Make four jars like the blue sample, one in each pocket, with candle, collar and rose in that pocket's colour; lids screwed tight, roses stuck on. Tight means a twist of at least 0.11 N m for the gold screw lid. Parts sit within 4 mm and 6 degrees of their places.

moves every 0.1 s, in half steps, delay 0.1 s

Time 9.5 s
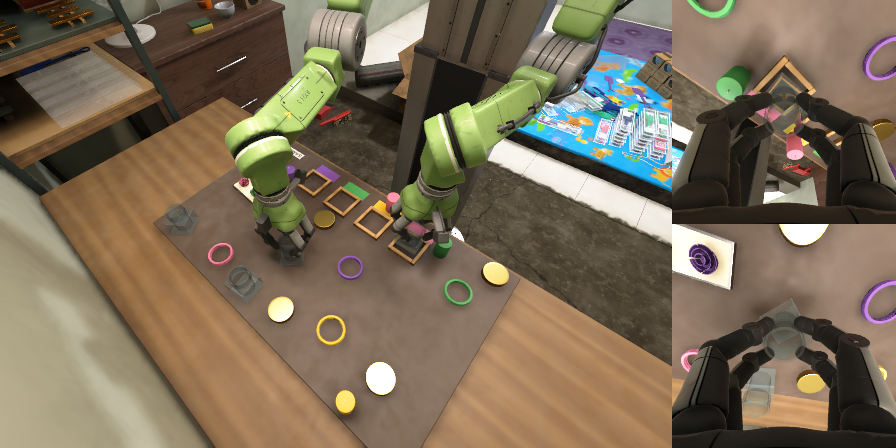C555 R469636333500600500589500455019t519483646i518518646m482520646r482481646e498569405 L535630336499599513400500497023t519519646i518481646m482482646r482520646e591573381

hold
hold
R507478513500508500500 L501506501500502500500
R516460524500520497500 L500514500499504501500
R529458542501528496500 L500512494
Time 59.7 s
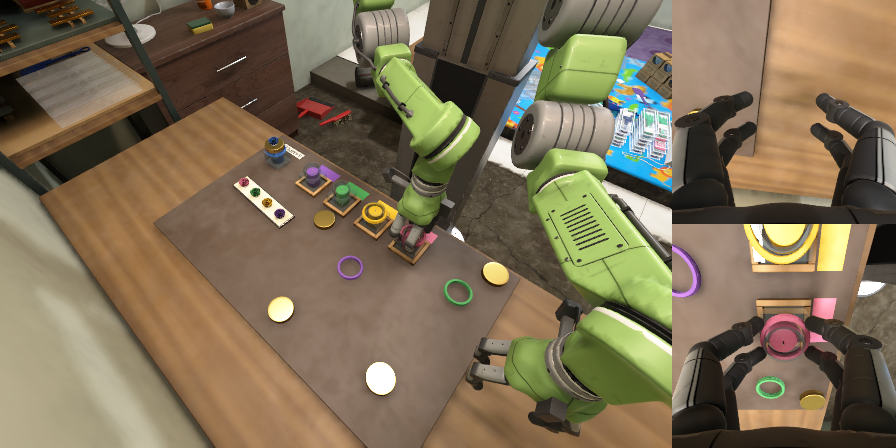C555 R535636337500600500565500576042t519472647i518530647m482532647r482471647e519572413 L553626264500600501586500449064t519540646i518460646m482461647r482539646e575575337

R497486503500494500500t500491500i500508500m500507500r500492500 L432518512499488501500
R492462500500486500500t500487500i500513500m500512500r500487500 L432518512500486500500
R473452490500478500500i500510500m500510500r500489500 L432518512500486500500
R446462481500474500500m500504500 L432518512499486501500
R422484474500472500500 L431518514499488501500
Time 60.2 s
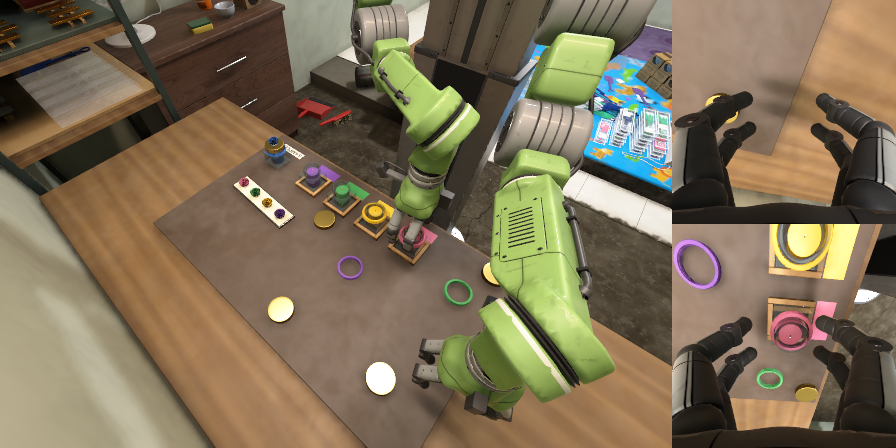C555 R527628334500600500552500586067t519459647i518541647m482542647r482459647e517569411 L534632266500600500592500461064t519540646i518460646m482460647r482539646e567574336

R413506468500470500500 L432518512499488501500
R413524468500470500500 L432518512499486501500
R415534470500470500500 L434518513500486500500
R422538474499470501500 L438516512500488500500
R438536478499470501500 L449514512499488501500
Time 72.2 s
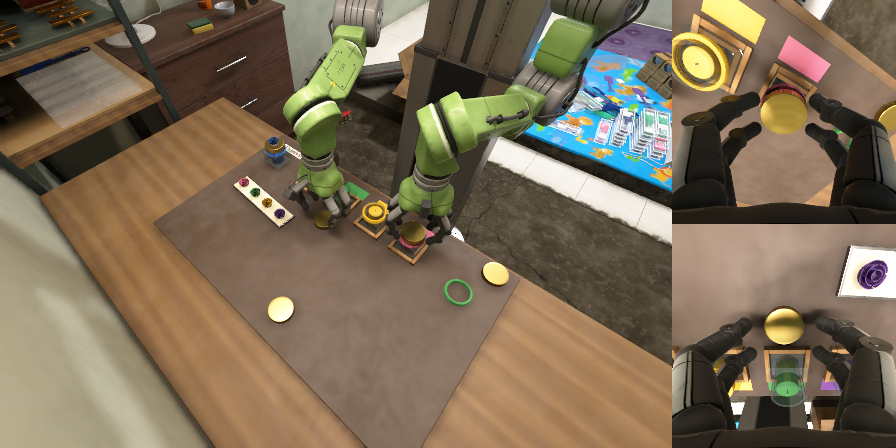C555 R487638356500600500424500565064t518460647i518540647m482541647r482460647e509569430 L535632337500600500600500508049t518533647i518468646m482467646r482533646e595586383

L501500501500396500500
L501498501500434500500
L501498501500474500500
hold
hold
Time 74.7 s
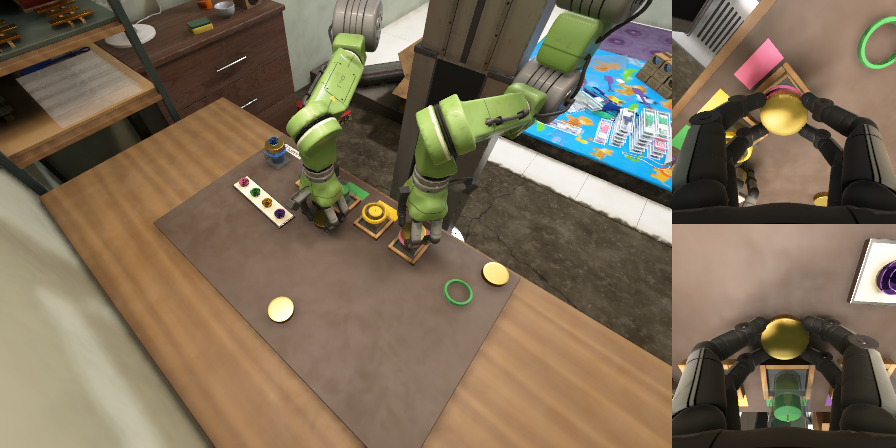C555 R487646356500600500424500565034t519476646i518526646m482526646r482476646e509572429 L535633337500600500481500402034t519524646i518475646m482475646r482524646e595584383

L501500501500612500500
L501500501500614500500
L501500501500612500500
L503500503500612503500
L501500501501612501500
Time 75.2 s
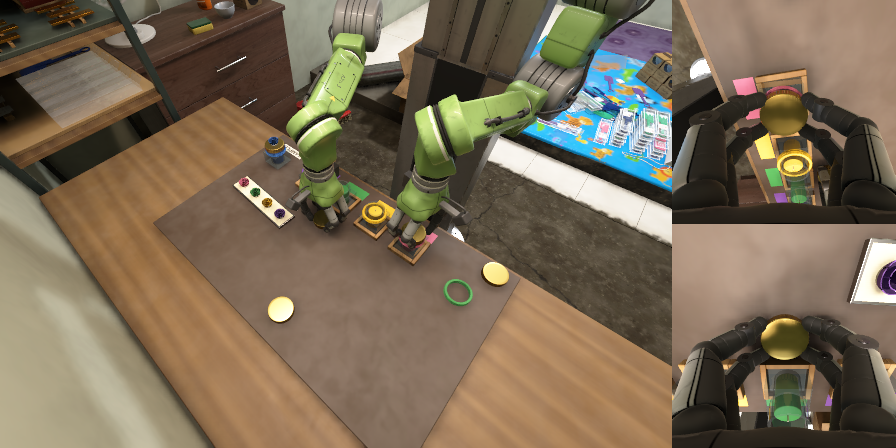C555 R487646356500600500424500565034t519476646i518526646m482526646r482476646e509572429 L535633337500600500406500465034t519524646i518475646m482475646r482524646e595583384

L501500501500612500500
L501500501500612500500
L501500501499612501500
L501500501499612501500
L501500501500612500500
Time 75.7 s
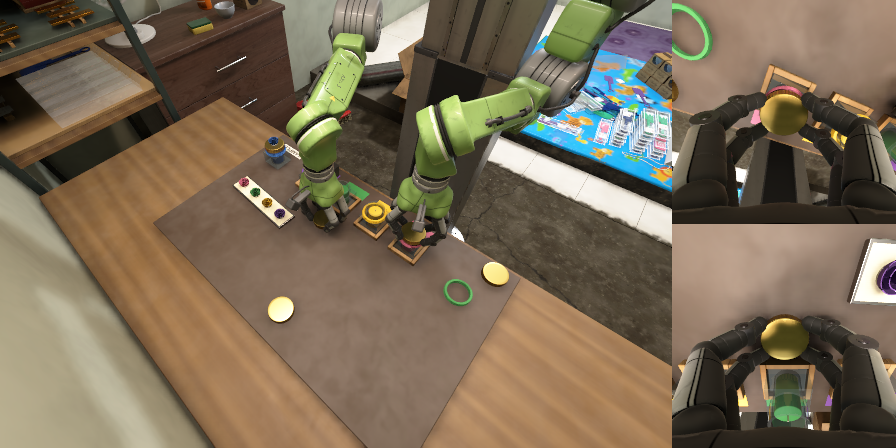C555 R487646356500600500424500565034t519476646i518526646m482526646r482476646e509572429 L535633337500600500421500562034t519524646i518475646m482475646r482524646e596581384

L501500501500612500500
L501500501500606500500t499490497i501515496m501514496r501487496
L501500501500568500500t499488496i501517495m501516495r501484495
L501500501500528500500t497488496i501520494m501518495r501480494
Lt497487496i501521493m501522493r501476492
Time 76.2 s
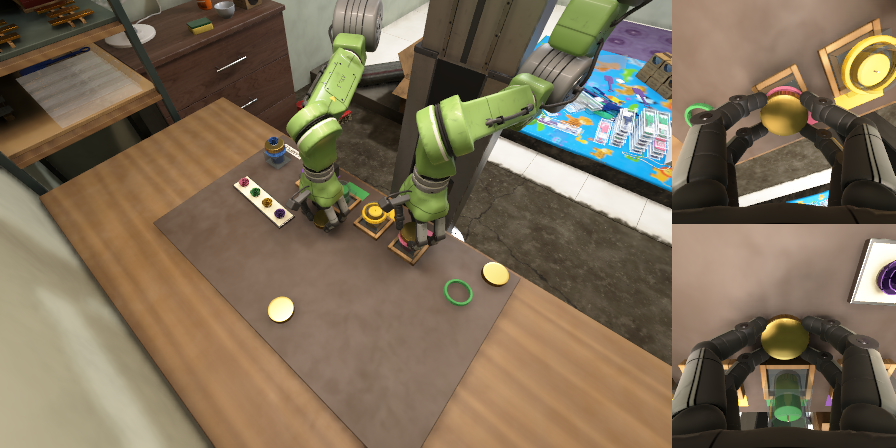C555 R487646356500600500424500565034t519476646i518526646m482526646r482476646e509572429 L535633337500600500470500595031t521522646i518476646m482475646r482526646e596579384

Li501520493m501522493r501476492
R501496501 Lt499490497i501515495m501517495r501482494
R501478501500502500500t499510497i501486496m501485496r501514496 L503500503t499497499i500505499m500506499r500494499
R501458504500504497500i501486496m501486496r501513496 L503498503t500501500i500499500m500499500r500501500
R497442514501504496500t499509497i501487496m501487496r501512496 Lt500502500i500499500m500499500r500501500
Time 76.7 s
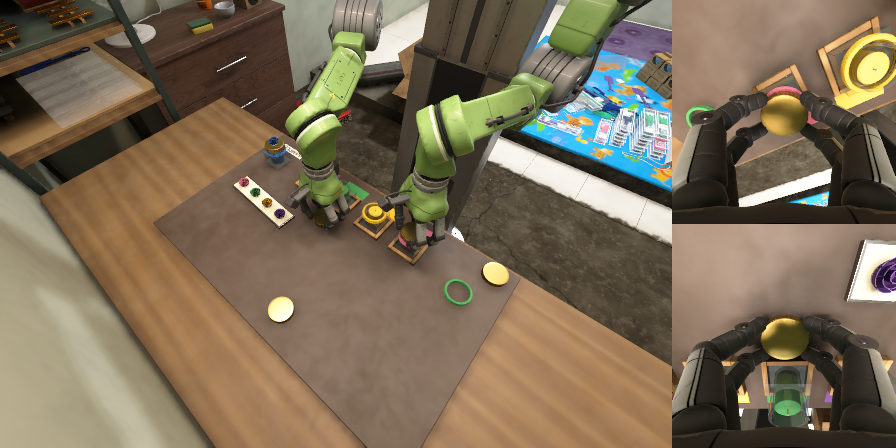C555 R487640357501600500425501566034t519476646i518526646m482526646r482475646e509571430 L535633337500600500470500595034t521524646i518475646m482474646r482528646e596579384

R492436526501506496500t499510497i501486496m501486496r501513496 L503498503t500502500i500499500m500498500r500501500
R488440541503506494500t500511497i501485496m501484496r501514496 Lt499502500i500498500m500498500r500501500
R484450554503506494500t500512496i501483495m501483495r501516495 L501498501500494500500t499506500i500495500m500495500r500505500
R480464567503508494500i501483495m501482495r501517495 L500498503500456500500t498508500i500493500m500494500r500506500
R478478574503508494500i501483495m501482495r501516495 L500498503500414500500i500494500m500496500r500504500
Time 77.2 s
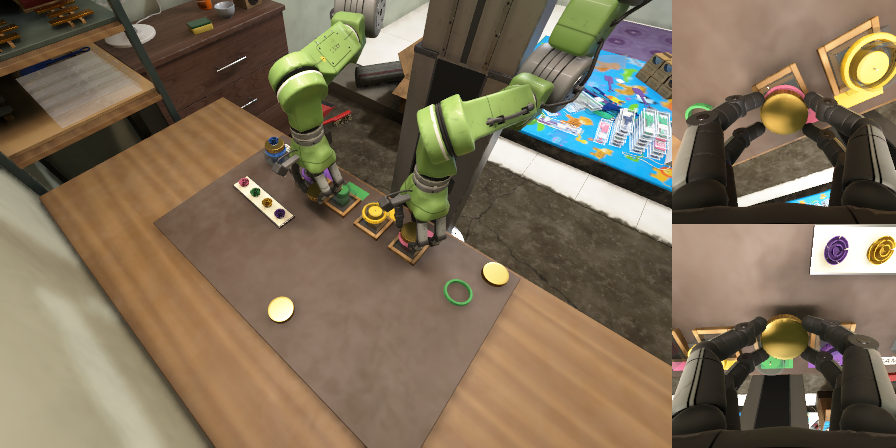C555 R484628368506600501429503570034t519476646i518526646m482526646r482476646e511566438 L535633337500600500459500591045t520531646i518470646m482469646r482532646e596579384

R478492577503506494500i501483495m501483495r501516495 L500498500500394500500t499502500i500497500r500501500
R477502575503506494500 L500500500500390500500
R481508565504506496500 L501500501500390500500
R486510551504506496500 L501498501500390500500
R493508527 L501500501500390500500
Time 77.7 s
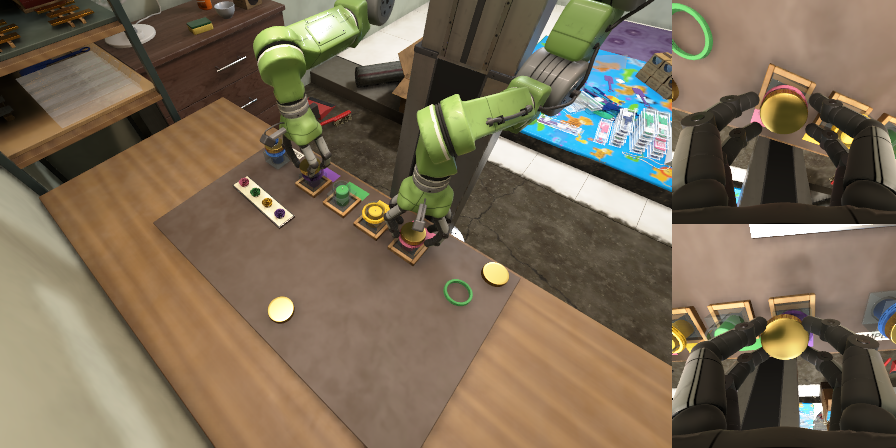C555 R478629386512599502434506575034t519476646i518526646m482526646r482476646e516565447 L535633337500600500400500506050t519533646i518467646m482467646r482533646e595581384

Ri501483495m501483495r501516495 L500500500500390500500
R500500500i501483495m501483495r501516495 L500500500500390500500
Ri501483495m501483495r501516495 L500498500500390500500
Ri501483495m501483495r501516495 L500498500499392499500
Rt499512497i501483495m501483495r501516495 L501500501501398499500
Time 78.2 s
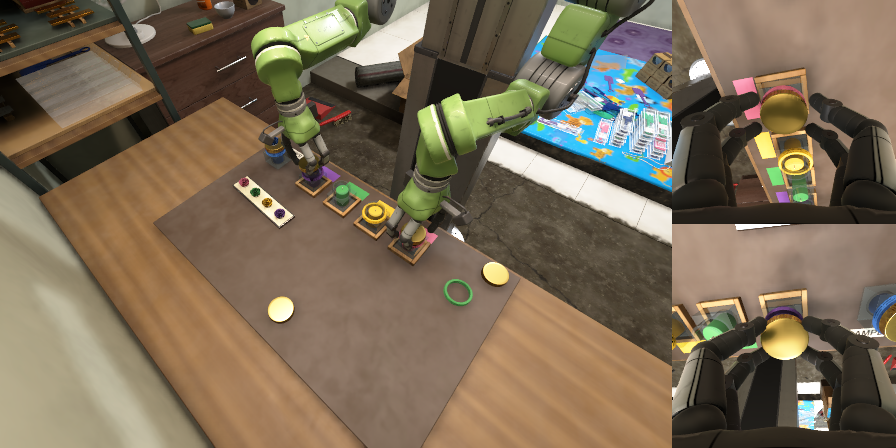C555 R478629386511599503434505575034t519476646i518526646m482526646r482476646e516565447 L535633337500600500440500420050t519533646i518467646m482467646r482533646e595583384

Ri501483495m501483495r501516495 L501500501500434500500
Ri502483495m502483495r502516495 L501500501500474500500
Ri502483495m502483495r502516495
Ri502483495m502483495r502516495
Ri502483495m502483495r502516495
Ri502483495m502483495r502516495
Ri502483495m502483495r502516495
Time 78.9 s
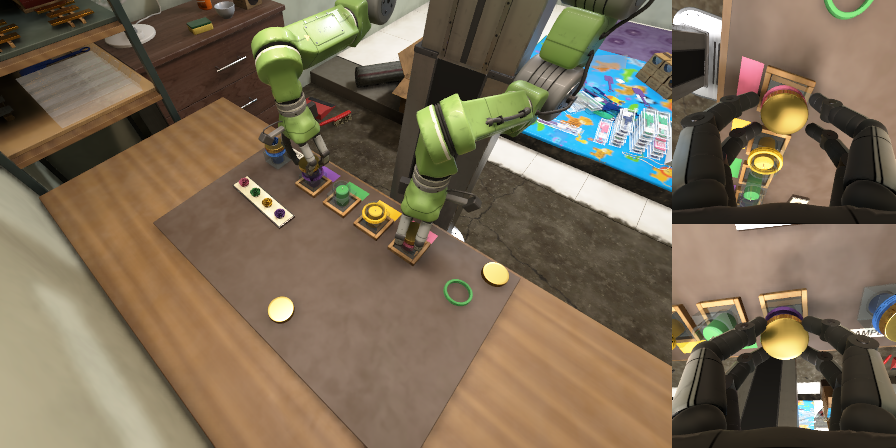C555 R478629386511599503434505575034t519476647i518526646m482526646r482476646e516565447 L535633337500600500457500409050t519533646i518467646m482467646r482533646e595584383

R500498500i502483495m502483495r502516495 L503500500
Ri502483495m502483495r502516495
Ri502483495m502483495r502516495
Ri502483495m502483495r502516495
Rt499512496i502483495m502483495r502516495
R500504503t499516495i502478493m502478493r502521493 Lt500496500i500505500m500505500r500495500
R500510503t499517494i502477492m502477492r502522492 L499500501
R504512501i502477492m502476492r502522492 Lt500496500m500505500r500495500
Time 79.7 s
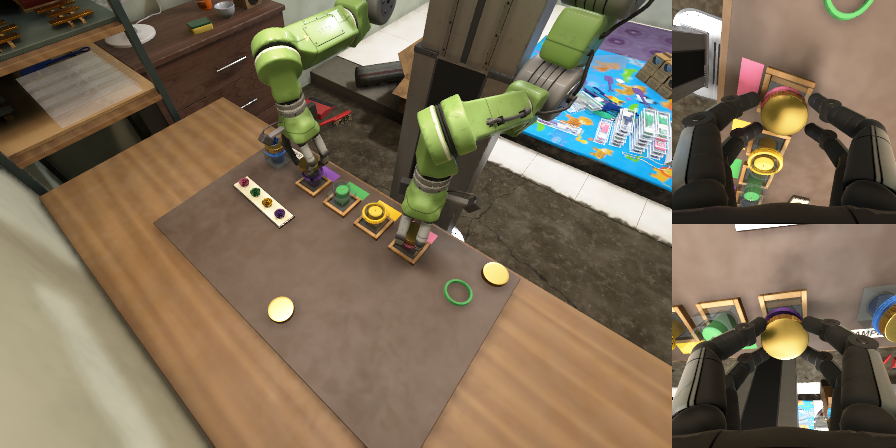C555 R478630387511599503434505575033t519476647i518526646m482526646r482476646e516565447 L535633337500600500457500410044t519530646i518470646m482471646r482530647e595584384

R509508503i502477492m502476492r502522492 Lt500496500i500505500m500505500r500495500
R510504504500500503500i502477492m502476492r502522492 Lt500496500m500505500r500495500
R509502503497500509500i502477492m502476492r502522492 Lt500496500i500504500m500500501r500495500
R506504503495500514500i502477492m502477492r502522492 Li500505499m500505499r500495499
R503504503496500516500i502477492m502477492r502522492 Lt500492497i500514496m500515495r500486496
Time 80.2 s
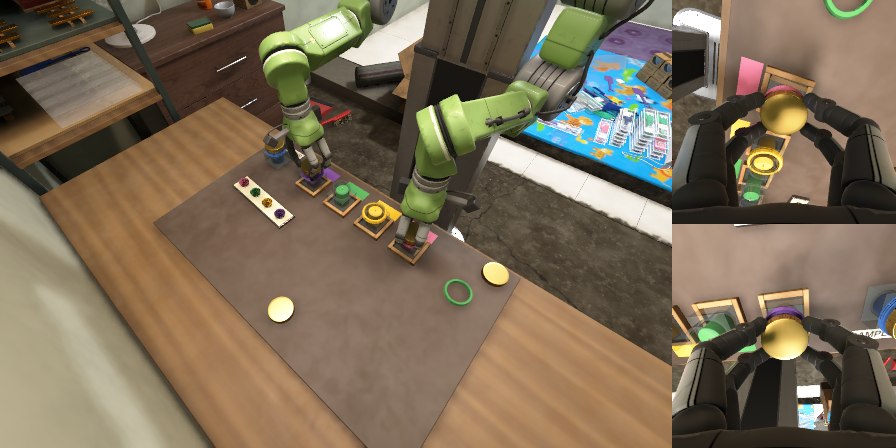C555 R479632387504600501433502575033t519477646i518526646m482526646r482476646e518566450 L535633337500600500457500410037t519526647i518473647m482474647r482526647e595584383

R501506501497500511500i502477492m502476492r502522492 L501500501500524500500t500486495i500522492m500524491r500478492
R500504500499500507500i502477492m502476492r502522492 L501500501500566500500t500485495i500523492m500523491r500477491
R499504501500524503500i502477492m502477492r502522492 L503500500500598500500m500521493
R500502500500568500500i502478492m502477492r502522492 L501498499500610500500i500521493
R500500500500600500500t499511496i502485495m502484495r502515495 L501498499500612500500r500477492
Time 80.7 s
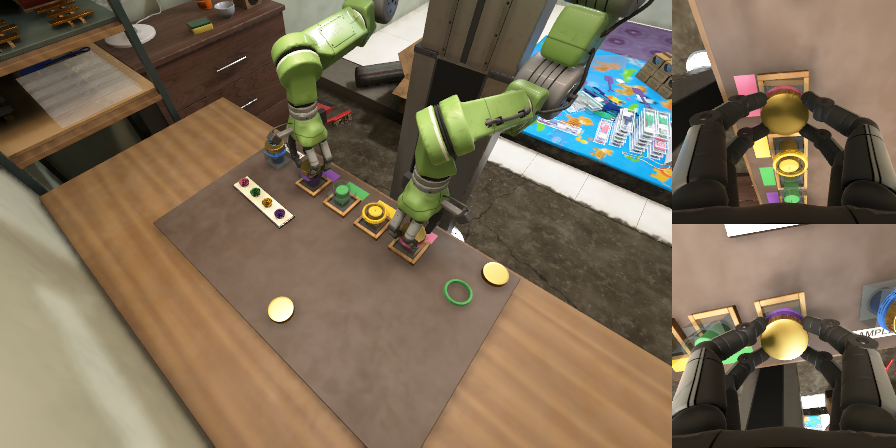C555 R479633387500600500460500592033t519477646i518525646m482526646r482476646e519567453 L535633337500600500410501457031t521523646i518476646m482476646r482526646e595583383

R501500501500610500500t499513496i502482495m502481494r502517495 L499500501500614500500r500475491
R501500501499612501500t499515495i502480494m502478493r502520494 L499500501499614501500m500522492r500476492
R501500501500612500500t499516494i502478492m502476491r502522492 L501502501499614501500
R500500500500612500500i502478492m502476491r502522492 L501502501501614501500
R500502500500612500500i502478492m502477491r502522492 L500502500500614500500t497488496m501520493r501476492
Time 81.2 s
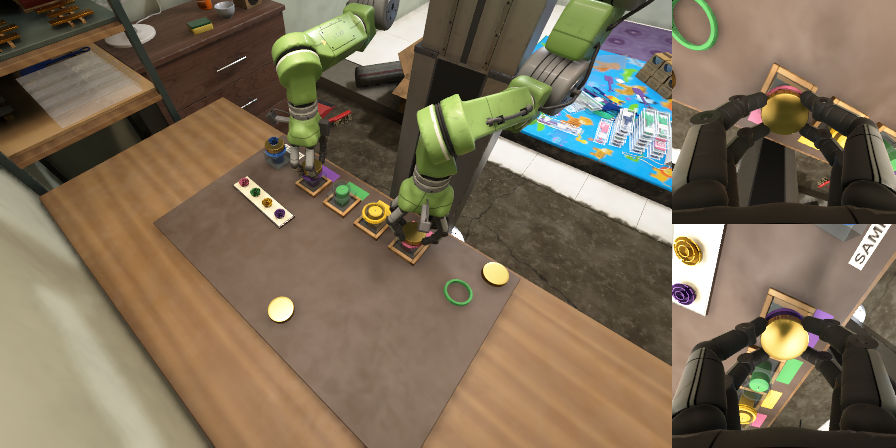C555 R479633387500600500548500588033t518476646i518525646m482525646r482476646e519571453 L535633337500600500410500544031t521523646i518476646m482477646r482525646e595581384

R500500500501612501500i502478492m502477492r502522492 L500500500500614500500
R500500500501612501500i502478492m502477492r502522492 L501500501500614500500
R500500500500612500500i502478492m502477492r502522492e500506500 L500502500500590500500i501522492m501520493r501477492
R501500501500612500500i502478493m502477492r502522493 L499502501500548500500e500500500
R501500501500612500500i502478493m502477492r502522493 L499502501i501522493m501519494r501477492
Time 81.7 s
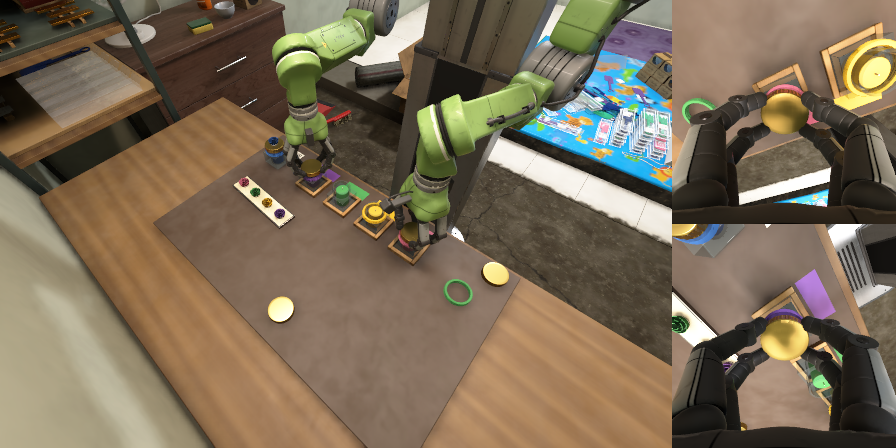C555 R479633387500600500600500506032t518476646i518525646m482525646r482476646e519574453 L535633337500600500468500595032t521523646i518476646m482476646r482525646e595579384

R501500499500612500500i502478493m502477492r502522493e499506499 Li501521493m501521493r501477492
R500500500500612500500i502478492m502477492r502522492 Li501521493m501521493r501477492
R501500501501612499500i502478492m502477492r502522492 Li502521493m502521493r502477492
R501500501500612500500i502478492m502477492r502522492 Li502521493m502521493r502477492
R500500500500612500500i502478493m502477492r502522493 Li502521493m502521493r502477492
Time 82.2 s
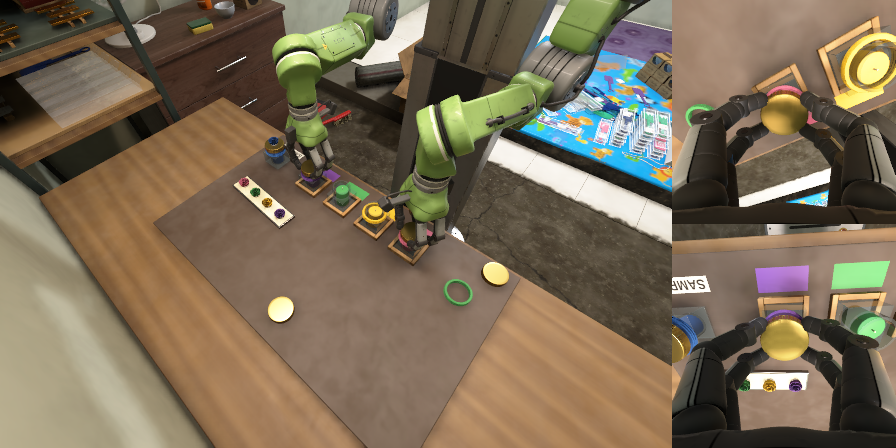C555 R479633387500600500557500418032t518477646i518525646m482525646r482476646e519576453 L535633337500600500469500595031t521523646i518476646m482476646r482525646e595579384

R500500500500612500500i502478493m502477492r502522493 Li502521493m502521493r502477492
R500500500500612500500i502478493m502477492r502522493 Li502521493m502521493r502477492
R500500500500612500500i502478493m502477492r502522493 Li502521493m502521493r502477492
R500500500500612500500i502478493m502477492r502522493 Li502521493m502521493r502477492
R500500500500612500500i502478493m502477492r502522493 Lt497488496i502521493m502521493r502477492
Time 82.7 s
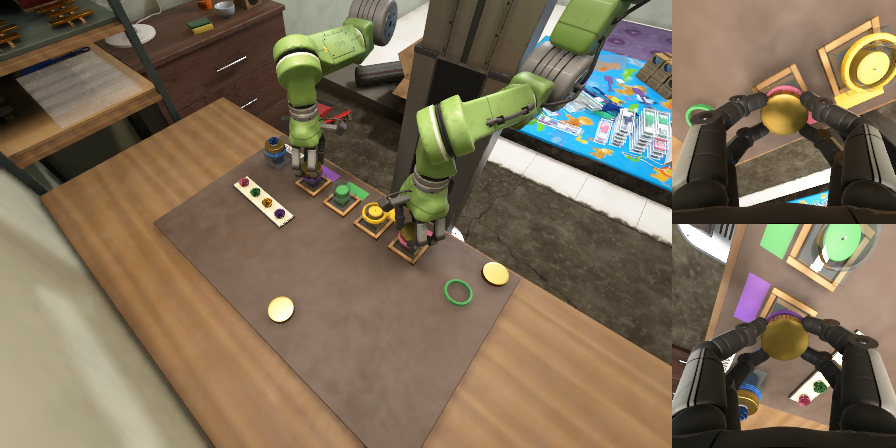C555 R479633387500600500461501408032t518477646i518525646m482525646r482476646e518579452 L535633337500600500469500595031t521523646i518476646m482476646r482525646e595579384

R500500500500612500500i502478493m502477492r502522493 Li502521493m502521493r502477492
R500500500500588500500i502478493m502477492r502522493 Li502521493m502521493r502477492
R500498500499544501500i502478493m502477492r502522493 Li503521493m503521493r503477492
Ri502478493m502477492r502522493 Li503521493m503521493r503477492
Ri502478493m502477492r502522493 Li503521493m503521493r503477492
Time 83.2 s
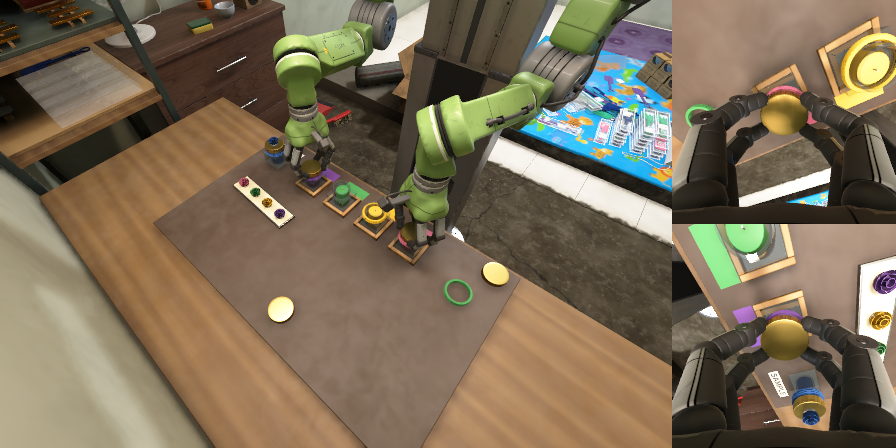C555 R479633387500600500415500447032t518477646i518525646m482525646r482476646e518581452 L535633337500600500469500595031t520523646i518476646m482476646r482525646e595579384

R500498500500500500500i502478493m502477492r502522493 Li503521493m503521493r503477492
Ri502478493m502477492r502522493 Li503521493m503521493r503477492
Ri502478493m502477492r502522493 Li503521493m503521493r503477492
Rt500508498i501489497m501488497r501511497 Lt499494498i502511497m502511497r502488497
R500494500t500499500i500499500m500499500r500501500 L501500501t501500500i500501500m500501500r500499500
R501492501i500501500m500501500r500499500 Lt500501500i500499500m500499500r500501500
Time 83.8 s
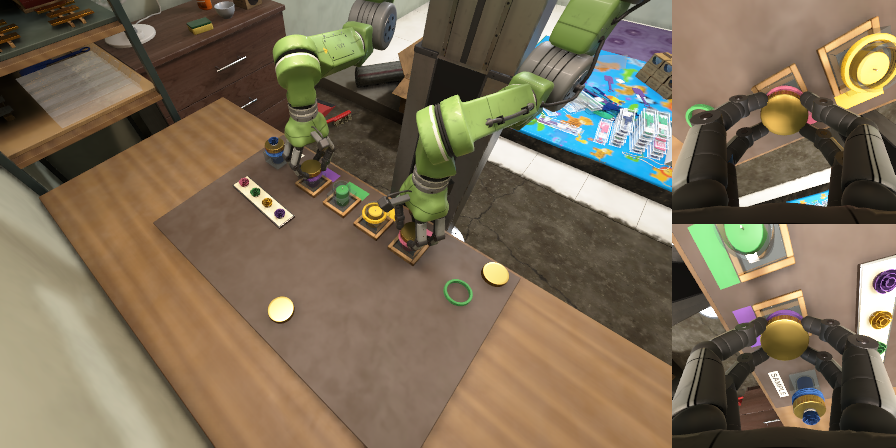C555 R479633387500600500415500447034t519475647i518526646m482526647r482475646e518581452 L535633337500600500470500595032t521523646i518475646m482475646r482526646e595579384

R501494501t500499500i500501500m500501500r500499500 Lt499502500i500499500m500499500r500501500
Rt500499500i500502500m500501500r500499500 Lt499502500i500499500m500498500r500501500
Rt500498500i500502500m500502500r500498500 Lt499502500i500498500m500498500r500502500
R500498500500476500500t500493500i500507500m500506500r500494500 L504490499500494500500t499509500i500491500m500491500r500509500
R501500501500432500500t500493499r500493500 L507472493500484500500t498517500i500483500m500486500r500514500
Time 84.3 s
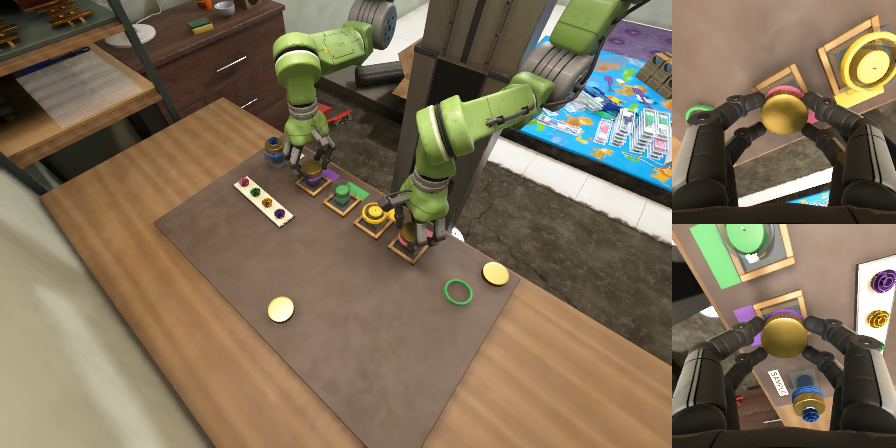C555 R479632387500600500419500442043t519471647i518530646m482530647r482471646e518581452 L535633337500600500469500595042t520529646i518471646m482470646r482530647e595578384

R501500501500400500500t500496500i500503500m500503500r500496500 L517462480500472500500t499514500i500486500
R501500501500390500500t500499500 L531468463500464500500t499507501i500493500
R501500501500388500500 L540482447500460500500
R501500501500388500500 L545494440500460500500
R500500500500388500500e501484501 L547504437499460499500e487504496
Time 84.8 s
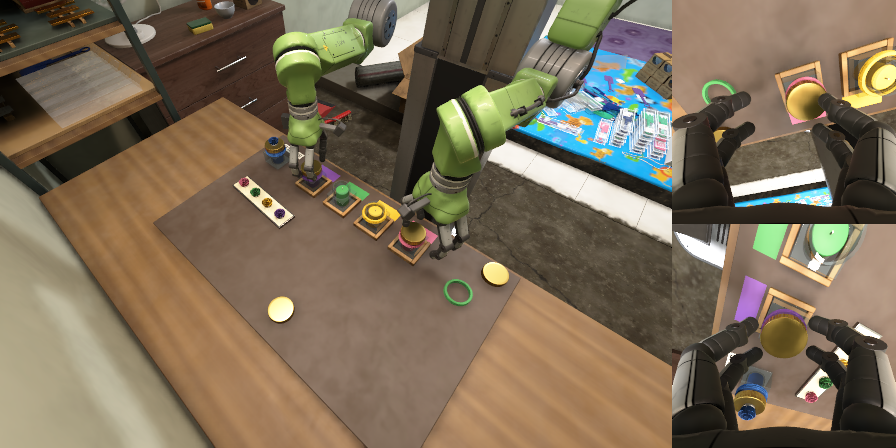C555 R479632387500600500502500400050t519467647i518533646m482533647r482467646e519579452 L543626326499600501441499581068t518542647i518458646m482459646r482542647e592577384

R500500500500388500500 L547516440499460499500e481514487
R501498501500388500500 L545526443499460499500
R501500501500388500500 L542536446499460499500
R501498501500388500500 L535538456499460499500
R501500501500388500500e500484500 L525542469499460499500
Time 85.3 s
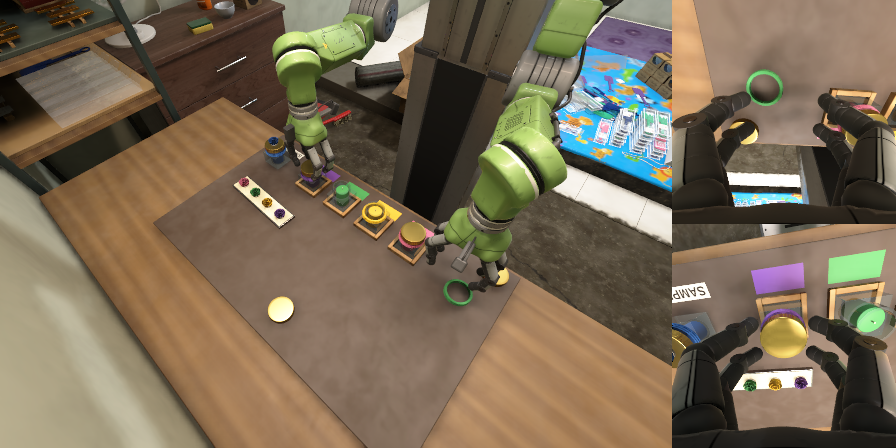C555 R479632387500600500586500449050t519467647i518533646m482533647r482467646e519576453 L554634311500600501416499554068t518542647i518458646m482459646r482542647e588581380

R501500501500388500500 L514532483499448499500
R499500501500388500500 L506514494499426499500
R500498503500388500500 L501502501499412499500
R501498501500390500500 L500498503500406500500
R501500501500388500500 L500498503499406501500
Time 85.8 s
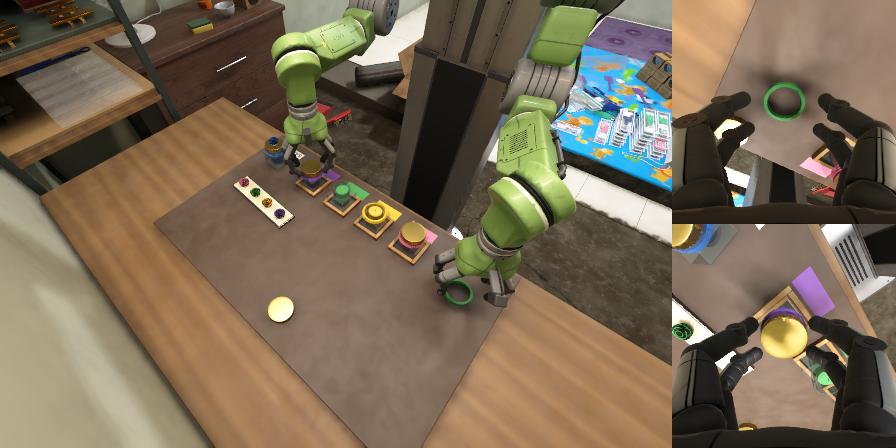C555 R479632387500600500589500546050t519467647i518533646m482533647r482467646e519572453 L556638309500600501401500490068t518542647i518458646m482459646r482542647e587582379

R501500501500388500500 L501500501500406500500
R501498501500388500500 L501500501500406500500
R501498501500388500500 L501500501500406500500
R499500501499388499500e500482500 L500498500499426499500e500504500
R500500503499388499500 L500498500499462499500
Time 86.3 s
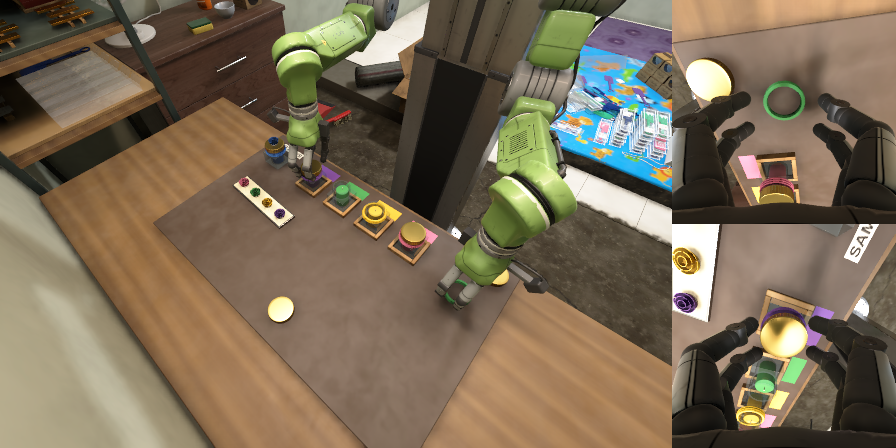C555 R479632387500600500507500600050t519467647i518533646m482533647r482467646e519569453 L556638309500600500438500421068t518542647i518458646m482459646r482542647e587583379

R500500500499388501500 L500498503500490500500
R501500501499388501500
R501498501500388500500 L501500501
R500498503500390500500e500498500 L500500500500500500500
R500498500500388500500
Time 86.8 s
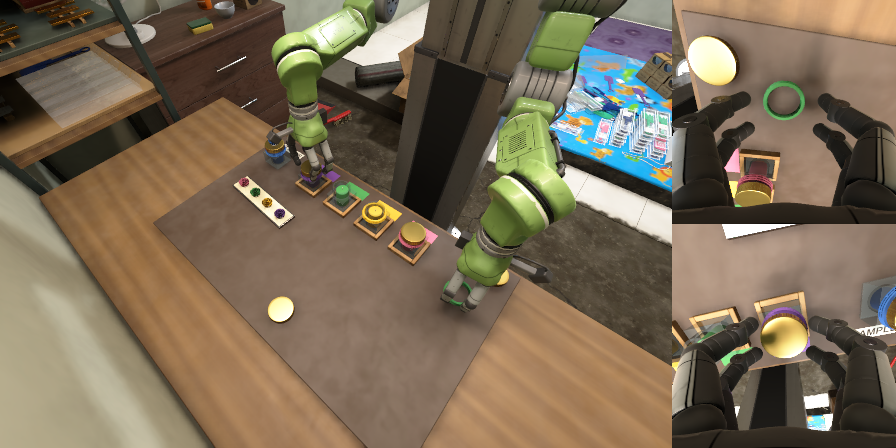C555 R479632387500600500419500559050t519467647i518533646m482533647r482467646e519566453 L556638309500600500442500418068t518542647i518458646m482459646r482542647e587584379

R501500501500388500500
R501500501500412500500
R501500501500456500500
hold
hold
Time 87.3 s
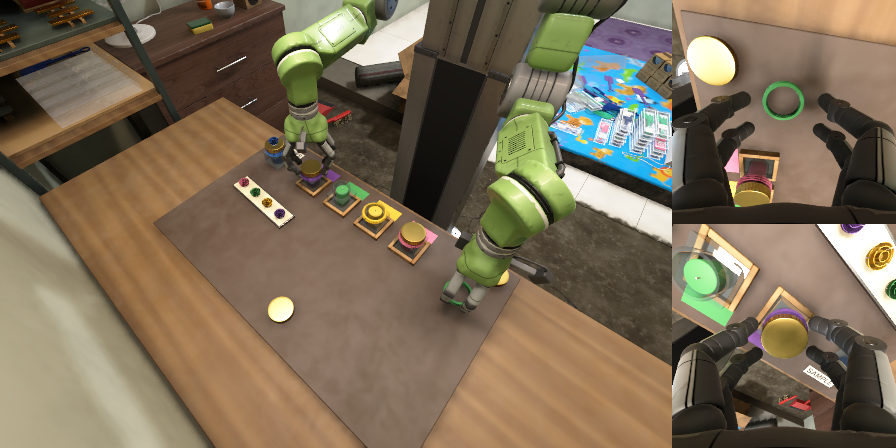C555 R479632387500600500400500502050t519467647i518533646m482533647r482467646e519565453 L556638309500600500442500418068t518542647i518458646m482459646r482542647e587584379

R499500501t500503500i500498500m500497500r500502500 L501524501t500497499i500503500m500503500r500497500
Rt500505500i500496500m500495500r500505500 L501546501t500495499i500505500m500505500r500495500
Rt500505500i500496500m500495500 L501542501t500495500i500505500m500505500r500495500
Rt500505500i500496500m500495500r500505500 L501524501t500495500i500505500m500505500r500495500
Rt500505500i500496500m500495500r500505500 L500510503t500495500i500505500m500505500r500495500
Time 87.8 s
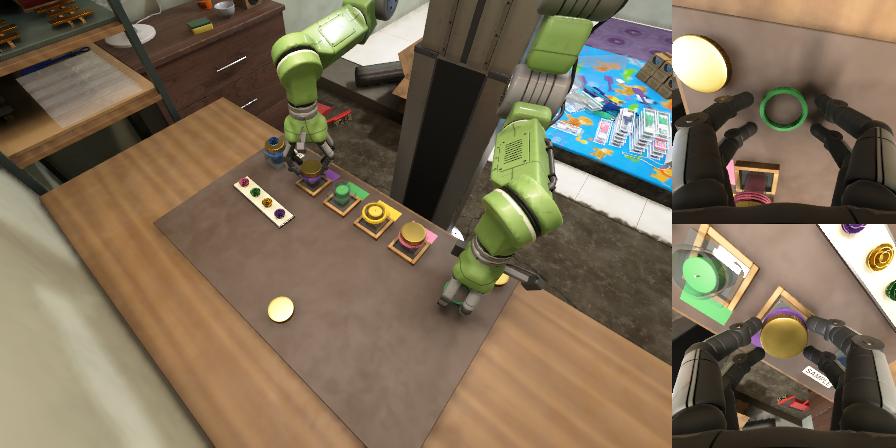C555 R479632387500600500400500503041t519472647i518529646m482528647r482472646e519565453 L556646309500600500442500418057t518536646i518463646m482464646r482537647e587585379

Rt500505500i500496500m500494500r500505500 Lt500495500i500505500m500505500r500495500
Rt500500499i500496500m500499499r500499500 L501500501t500495500i500505500m500505500r500495500
R500500500500506500500t500504499m500494498r500504499 L501500501t500496500i500505500m500505500r500495500
R500500500500544500500t500510497i500488497m500485496r500514496 Lt500496500i500505500m500505500r500495500
R501500501500586500500t500517495i500480494m500477493r500523493 Lt500496500i500505500m500505500r500495500
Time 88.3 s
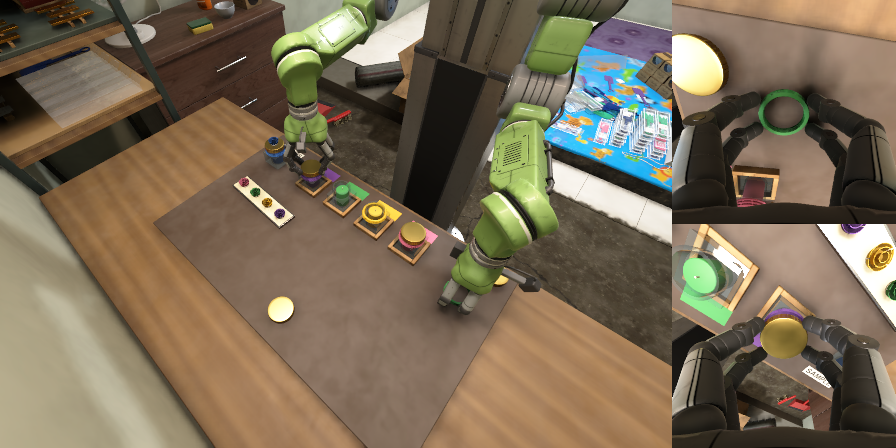C555 R479632387500600500401500515035t519475647i518526646m482526647r482474646e519565452 L556646309500600500442500418043t518529646i518470646m482471646r482531647e588585379

R501500501500608500500t500518494i500478492m500475491r500524492 Lt500496500i500505500m500505500r500495500
R501500501500612500500 Lt500501500i500499500m500499500r500495500
R500500500500612500500 Lt500495499i500508498m500508498r500492498
R500500500500612500500 Lt500488497i500517495m500518495r500483495
R500500500500612500500 Lt500483495i500525492m500525492r500477492
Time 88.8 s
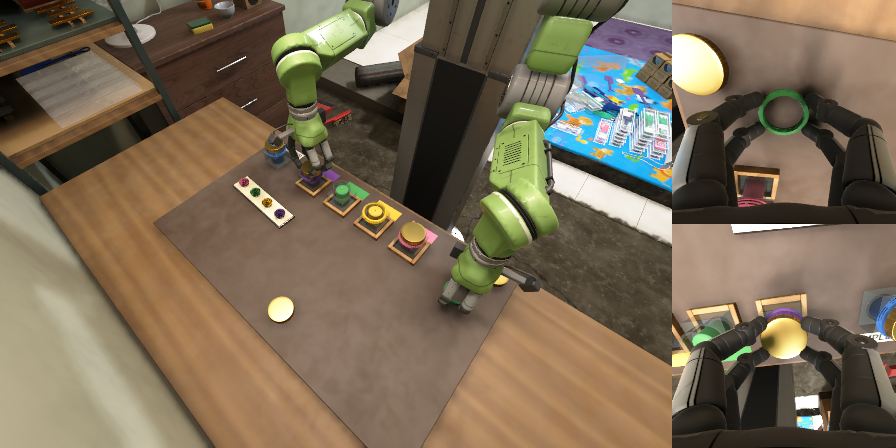C555 R479633387500600500459500591032t519477646i518525646m482525646r482476646e519569452 L556646309500600500442500418038t519527646i518473646m482473646r482527646e588585379

R500500503500612500500 Li500523492
R499500501500612500500
R500500500501612501500 Li500522493
R500500500501612501500
R501500501500612500500
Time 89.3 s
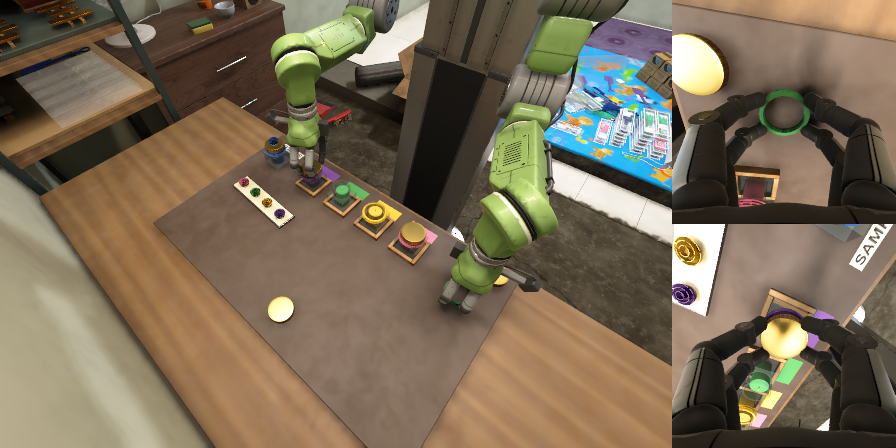C555 R479633387500600500547500588032t519477646i518525646m482525646r482476646e519573452 L556646309500600500442500418037t519527646i518474646m482474646r482527646e588585379

R500500500499612501500
R500500500500612500500
R500500500500612500500
R500500500500612500500
R500500500500612500500
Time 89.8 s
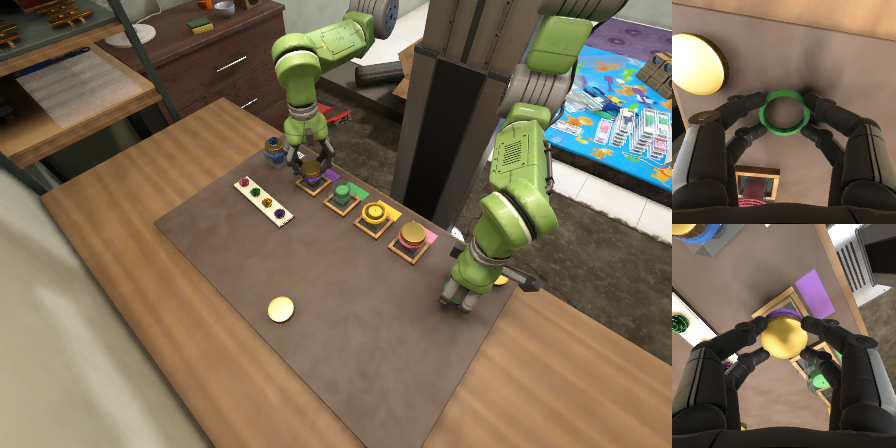C555 R479633387500600500600500496032t520477646i518525646m482525646r482476646e519576452 L556646309500600500442500418037t519527646i518474646m482474646r482527646e588585379

R501500501500612500500e500506500
R500500500500612500500
R501502501500612500500
R500500500500612500500
R500500500500612500500
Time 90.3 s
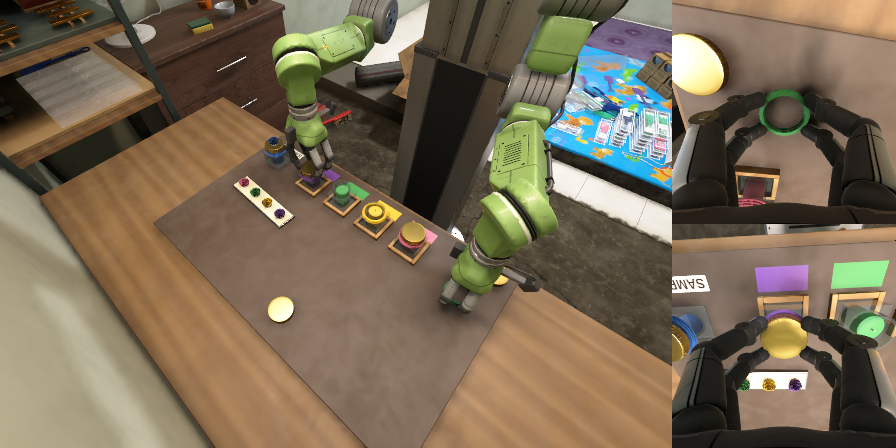C555 R479633387500600500558500418032t520477646i518525646m482525646r482476646e519578452 L556646309500600500442500418037t519527646i518474646m482474646r482527646e588585379

R500500500500612500500
R500500500500614500500
R500500500500614500500
R499500501500614500500
R501502501500614500500t498516494i501479493m501477492r501521492
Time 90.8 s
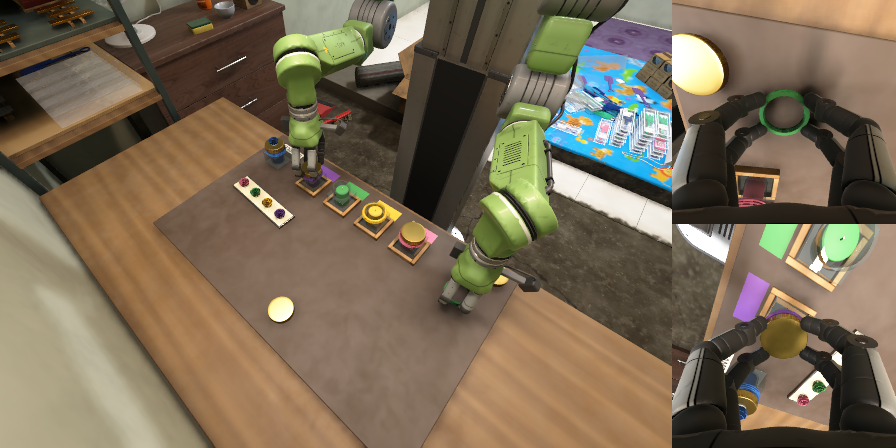C555 R479633387500600500462500408033t520475646i518525646m482524646r482476646e518581452 L556646309500600500442500418037t519527646i518474646m482474646r482527646e588585379

R503500500500608500500i501478492m501479492r501521492
R503500500500570500500i501478492m501480493r501520493
R501500499500530500500t500518494i501478492m501479493r501519493
R501500499
Ri501477492m501480493r501518494
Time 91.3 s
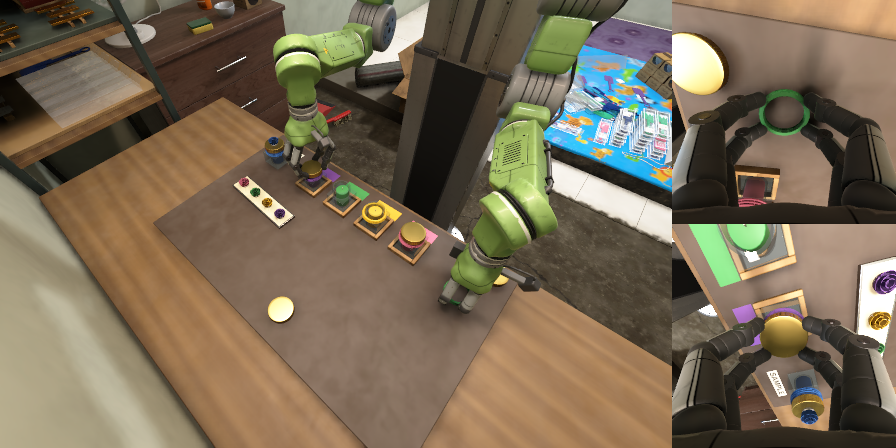C555 R479633387500600500416500446036t518474646i518526646m482523646r482478645e518582452 L556646309500600500442500418037t519527646i518474646m482474646r482527646e588585379

Rt500514496i501482495m501485496r501513496 L500496500500498500500i501521493m501521493r501479493
Rt500505499i500494499m500495499r500505499 L497472503503492500500t499486496i501519494m501520494r501480494
R501498499t500499500i500501500m500501500r500499500 L493446507503484500500t499487496i501518495m501519494r501481495
R501498499t500499500i500501500m500501500r500499500 L478432523503478500500i501517495m501518494r501482495
Rt500499500i500502500m500501500r500499500 L459430541504474499500t500488496i501517495m501517495r501483495
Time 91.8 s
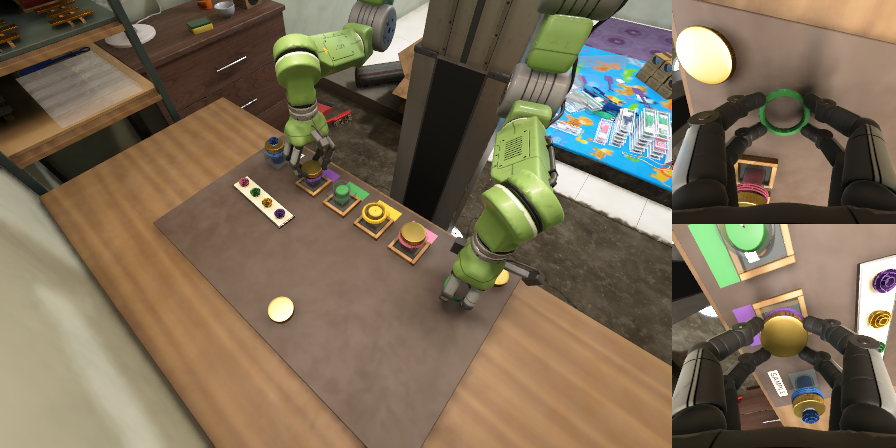C555 R479633387500600500415500447041t519471647i518528646m482525646r482476646e518582452 L554637311500600501451501413037t518527646i518474646m482474646r482527646e588584379

Rt500499500i500502500m500502500r500498500 L443440559506472497500i501516495m501517495r501483495
R500496500t500496500i500505500m500507500r500494500 L433454569504470499500i501516495m501517495
R494474500500496500500r500493500 L427470574506470500500r501484495
R484452502500490500500i500502500r500493500 L426480576507472499500
R455454503500484500500t500500499r500497500 L424488577507472499500
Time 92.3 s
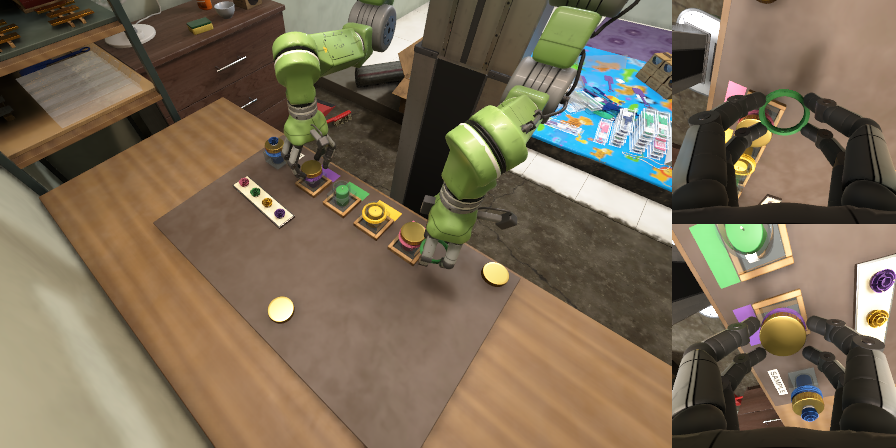C555 R477628387500600500417500444049t519467647i518532646m482531646r482468646e518581450 L537626329501600505475505403037t519527646i518474646m482474646r482527646e588582379

R424470504500482500500 L423494579506472497500
R404494504500482500500t500501500r500500501 L422498580504472499500
R400512505500482500500m500501500e463494455 L423500579506470500500
R398526507500480500500e457492458 L423504579507470499500
R401532507501480501500r500501500e451498461 L423508579506472497500t499489497i501515496m501516495r501484496e476504490
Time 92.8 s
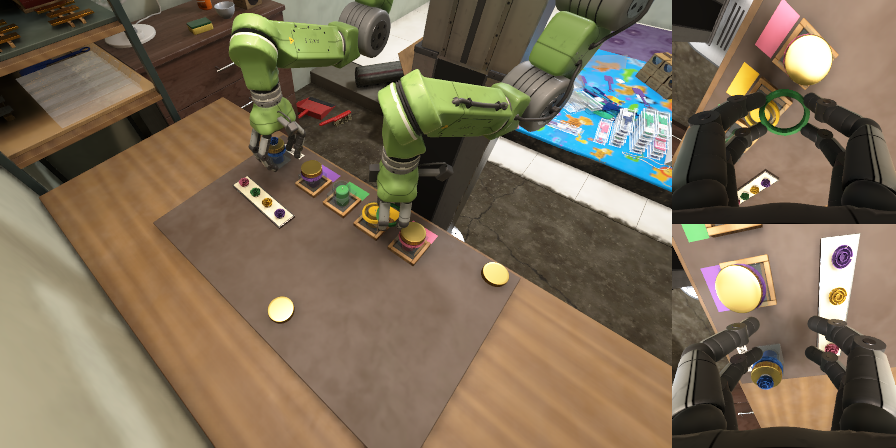C555 R457626388501600500426501432048t519468647i518532646m482532646r482467647e509579439 L519625347501600508499508400037t519527646i518474646m482474646r482527646e583584375

R402536505500480503500e471500478 L425510580506472497500e453506491
R405536505500482503500e444500468 L426510579506472497500e469504495
R419534505500482500500 L436510569506470497500
R435524501499482501500 L448508553506472497500
R466516503500488503500 L471506530504482499500
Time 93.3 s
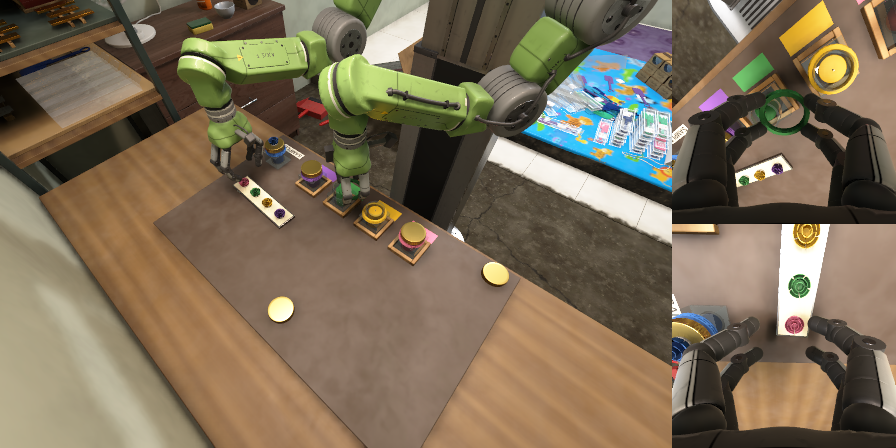C555 R432635389501600500439501421048t519468647i518532646m482532646r482468647e495579431 L500628367502599513525512404037t518527646i518474646m482474646r482527646e571584374

R490504502
hold
hold
hold
hold
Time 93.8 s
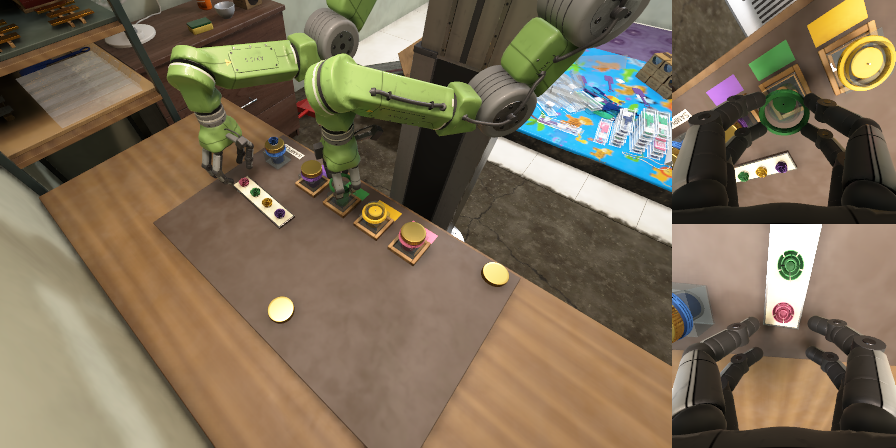C555 R430637389500600500442500418048t519468647i518532646m482532646r482468647e494579431 L498629369502599514530513405037t518527646i518474646m482474646r482527646e570584374

R501500499 L499500499
L500500497
hold
hold
hold
